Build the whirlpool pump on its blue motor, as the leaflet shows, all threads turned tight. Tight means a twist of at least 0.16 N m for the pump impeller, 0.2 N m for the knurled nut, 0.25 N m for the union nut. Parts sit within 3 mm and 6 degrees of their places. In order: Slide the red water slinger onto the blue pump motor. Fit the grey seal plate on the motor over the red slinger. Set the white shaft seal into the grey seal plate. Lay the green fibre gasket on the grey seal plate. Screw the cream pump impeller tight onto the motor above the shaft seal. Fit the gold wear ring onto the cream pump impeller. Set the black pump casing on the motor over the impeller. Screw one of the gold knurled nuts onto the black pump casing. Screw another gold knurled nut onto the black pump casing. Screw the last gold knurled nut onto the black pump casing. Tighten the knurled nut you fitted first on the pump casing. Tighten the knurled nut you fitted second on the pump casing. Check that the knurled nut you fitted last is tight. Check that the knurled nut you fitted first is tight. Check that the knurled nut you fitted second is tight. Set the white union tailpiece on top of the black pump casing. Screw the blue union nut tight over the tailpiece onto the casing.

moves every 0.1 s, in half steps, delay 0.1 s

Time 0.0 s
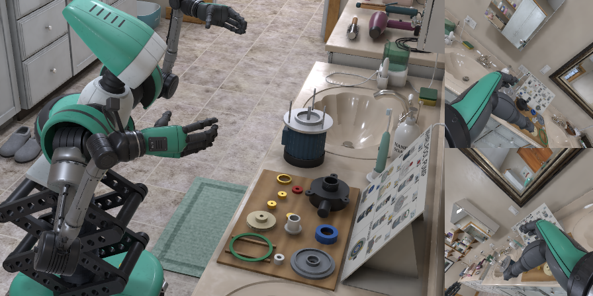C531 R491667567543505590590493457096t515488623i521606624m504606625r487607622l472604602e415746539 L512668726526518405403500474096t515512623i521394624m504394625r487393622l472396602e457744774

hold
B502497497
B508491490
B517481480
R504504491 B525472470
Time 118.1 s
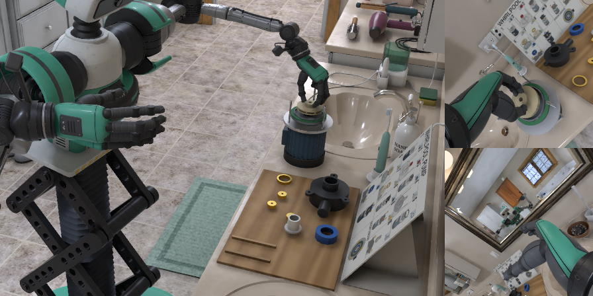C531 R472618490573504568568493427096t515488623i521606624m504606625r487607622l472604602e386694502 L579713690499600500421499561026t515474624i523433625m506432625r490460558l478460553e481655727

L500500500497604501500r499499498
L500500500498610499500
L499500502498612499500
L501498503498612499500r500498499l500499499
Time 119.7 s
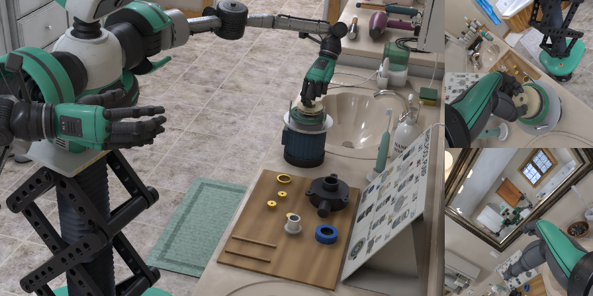C531 R472618490573504568568493427096t515488623i521606624m504606625r487607622l472604602e386693502 L579713689500600500550500587028t516474624i524432625m506431626r490457556l478458551e515656702

L498500499500412500500t500503500i500498500m500498500
L497502501501392498500t500505500i500494500m500494500r500501502l500501501
L496500500501386498500t499504501m500495500r500503503l501502505
Re501500498 L497498497499384497500t499503501i500497500r500502506l500501503e396506568
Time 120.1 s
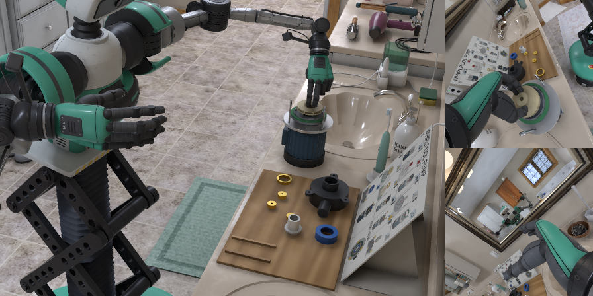C531 R472618490573504568568493427096t515488623i521606624m504606625r487607622l472604602e386693502 L580713690499600501491499600036t516478624i524428625m506427626r490458557l478458551e502655715

L497498497499386497500r500501504l501502505
L500500496499394497500l500500503
L501500498501404498500t500501500r500500502
L501498498501410498500r500500502l500500502
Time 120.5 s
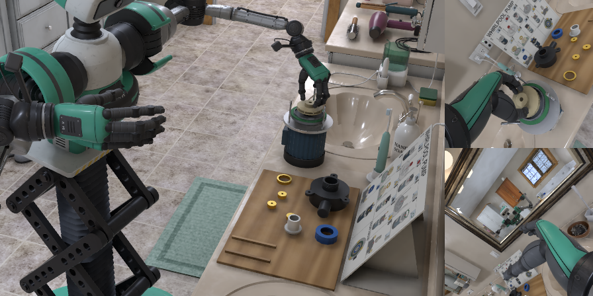C531 R472618490573504568568493427096t515488623i521606624m504606625r487607622l472604602e386694502 L579713690498600500424499565040t515480625i524426625m506426626r490459561l478460557e484656726

L499498497501412498500r500500502
L499498497501410498500r500500502e492496503
L501500498501406498500r500500502l501500501
L503498499503400499500r500500502
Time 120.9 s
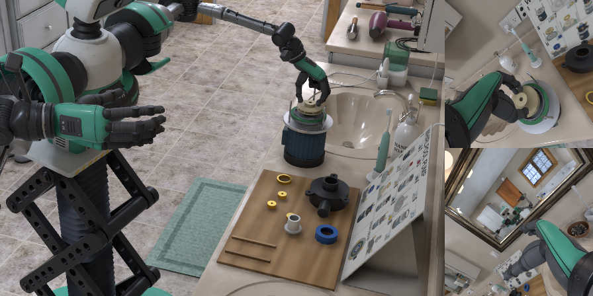C531 R472618490573504568568493427096t515488623i521606624m504606625r487607622l472604602e386694502 L579712689499600499400499508040t515481625i524426625m506426626r490460564l478460558e479654728

L503500499503394499500r500500502
L503500499503390499500l500501501
L502500501504388502500
L502498501504386502500
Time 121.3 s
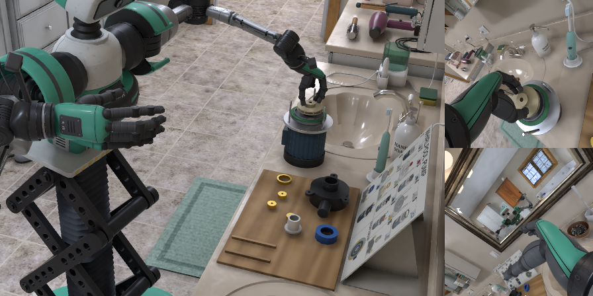C531 R472618490573504568568493427096t515488623i521606624m504606625r487607622l472604602e386694502 L580712689500600498427499431040t515481625i524426625m506426626r490460566l479461560e492655722

L500500500504384502500
L500500500504386502500
L498500499503418503500
L498498499503462503500
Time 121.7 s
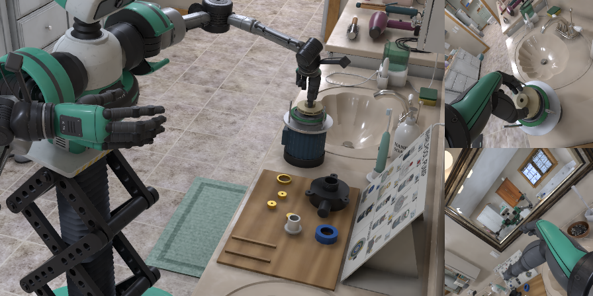C531 R472618490573504568568493427096t515488623i521606624m504606625r487607622l472604602e386694502 L580712689501600499487499401040t515481625i524426625m506426626r490460566l478461560e504656713

L497498501501490503500
L497500501
L498500499
hold
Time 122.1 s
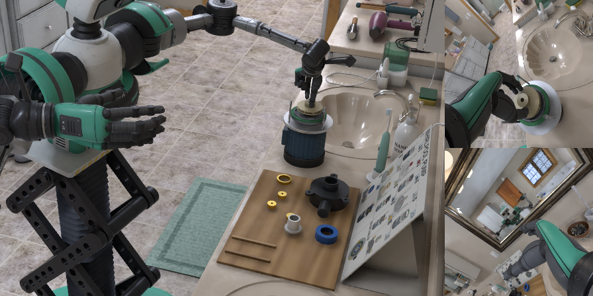C531 R472618490573504568568493427096t515488623i521606624m504606625r487607622l472604602e386694502 L579712689499600499496499400040t515481625i524426625m506426626r490460566l478461560e508657710

hold
L500504500500502500500t500496500i500504500m500505500
L500506500500504500500t500495500i500505500m500506500
L499506502500506500500t500495500i500505500m500506500
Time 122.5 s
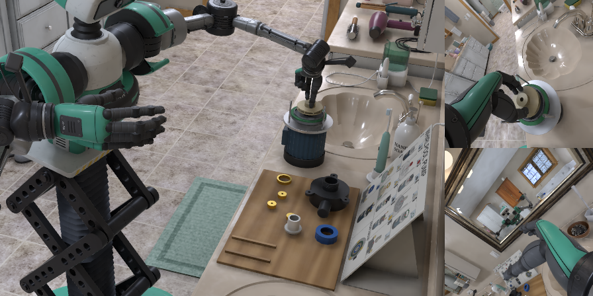C531 R472618490573504568568493427096t515488623i521606624m504606625r487607622l472604602e386694502 L579713689499600499495499400036t515479625i524428625m506428626r490460566l478461560e508657710

L500502500500510500500t500495500i500505500m500506500
L500500500500522500500t499496500i500505500m500501500
L498500499500538500500t499500500i500501500m500501500
L498502499498566499500t500493498i499503499m500504498r500500499l500500499
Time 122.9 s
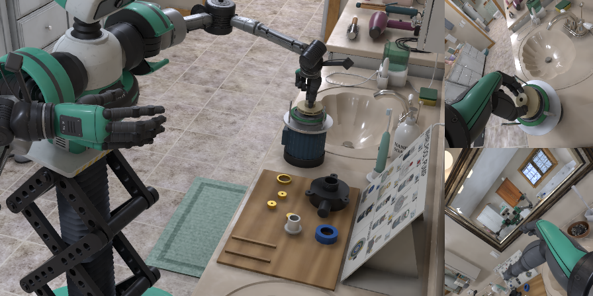C531 R472618490573504568568493427096t515488623i521606624m504606625r487607622l472604602e386694502 L579713689499600500484500401029t516476625i524432626m506432626r490460566l478461560e506657712

L498502499497592501500t501487496i499506498m500508497r500500497l501500497
L498500499497606501500t501485496i499508498m500508497
L498500499498610499500i499508498m500508497r500500497l501499497e418492552
L499502497498610499500t500485496i499509498m500509497r500500497l501499497
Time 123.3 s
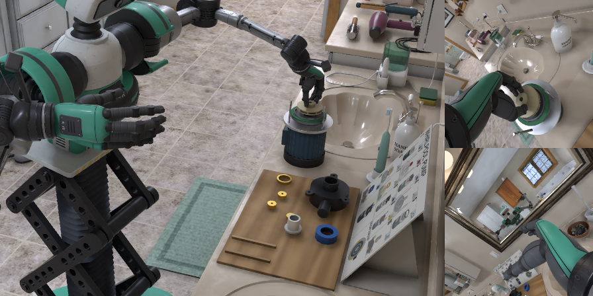C531 R472618490573504568568493427096t515488623i521606624m504606625r487607622l472604602e386694502 L579713690499600500422499438026t516474624i524432625m506433625r490460563l479461557e491654723

L499502497497608501500r500500497
L499500497496602500500r500500497l500500498e446498522
L499502497496596500500r500500497l500500498
L499502497496592498500
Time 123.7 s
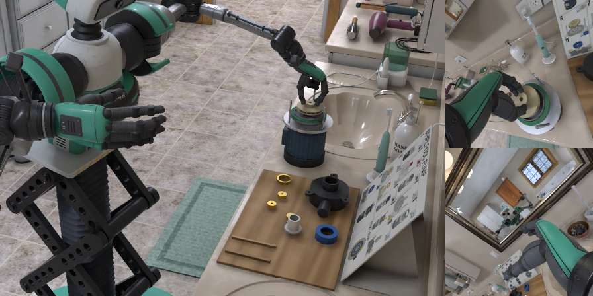C531 R472618490573504568568493427096t515488623i521606624m504606625r487607622l472604602e386694502 L579713690499600500400499505025t515473624i524433625m506433625r490460560l479460554e480654728

L498502499498590499500r500499497l500499498
L498502499497588501500
L500502500497590501500
L500502500497594501500r499499499l500499499
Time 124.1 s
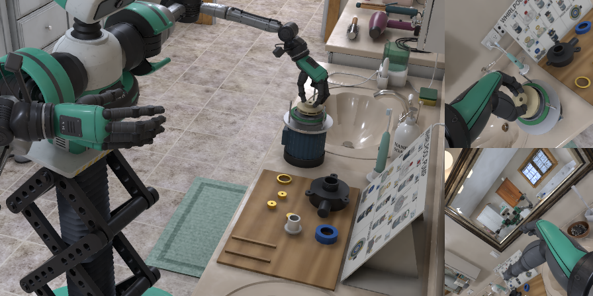C531 R472618490573504568568493427096t515488623i521606624m504606625r487607622l472604602e386694502 L579713690499600501417499556025t515473624i524433625m506433625r490459557l479459552e480654727

L500502500497600503500
L500502500497606503500
L500502500497610503500m500508497r500498499
L500500500497612501500
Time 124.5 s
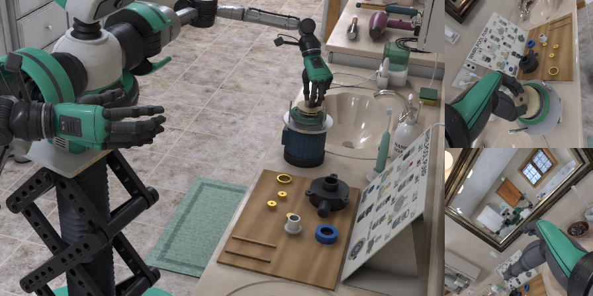C531 R472618490573504568568493427096t515488623i521606624m504606625r487607622l472604602e386694502 L580713690500600500474500597025t516474624i524433625m506433625r490458556l478458551e493656722

L499500502499612502500e604498412
L499498502499608502500
L499496502501576503500t494485496m500506498
L497500501500536504500t492489497
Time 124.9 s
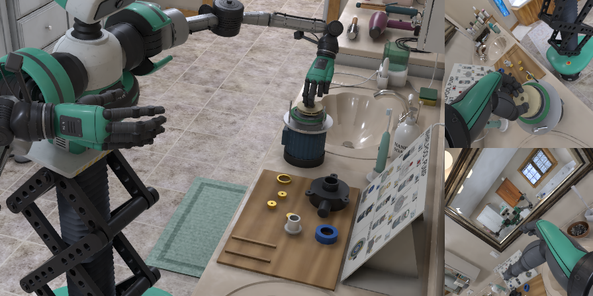C531 R472618489573504568568493427096t515488623i521606624m504606625r487607622l472604602e386694502 L580713689501600499546501589023t521471624i524432626m506435624r490457556l478458551e512655706

L497502503t490496499i499506498m501502500r500500501
Lt496498500i500502500r500501502l501501502
Lt498498500
L502506501502498501500t499501500i500498500m500501499r500501502l500500502
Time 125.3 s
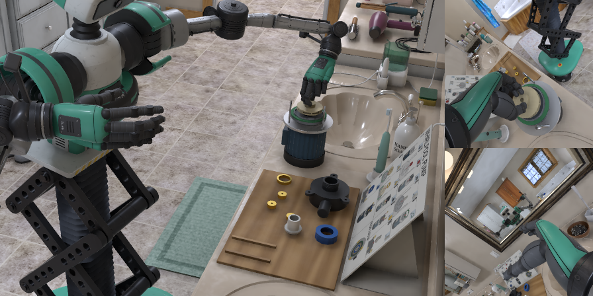C531 R472618490573504568568493427096t515488623i521606624m504606625r487607622l472604602e386694502 L579713689500600499553501584020t517469623i523436625m506434625r490458558l479459553e516656701

L502506501502496501500t498506501i500494500m500497500l500500503
L502502501500492500500t498511501i500491500m500493500r500502506l500501503
L500500500499484502500t498512501i500491501m500492500r500500505l501502506
L500498500499452502500t499510501r500500504
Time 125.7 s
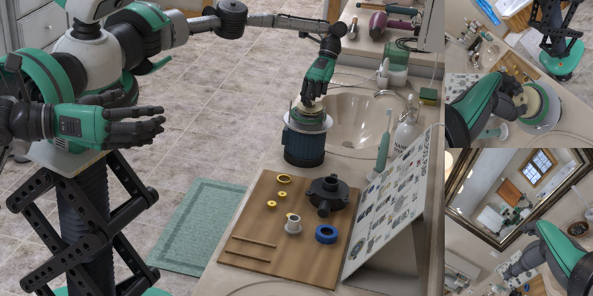C531 R472618490573504568568493427096t515488623i521606624m504606625r487607622l472604602e386694502 L580713690500600500549500587035t515478624i523428625m506427625r490459563l478460557e514656703

L498498499502414501500t500503500m500498500r500500502
L496498500501390498500r500500502l500500501
L496496498501382498500
L496498498499382497500r500501501
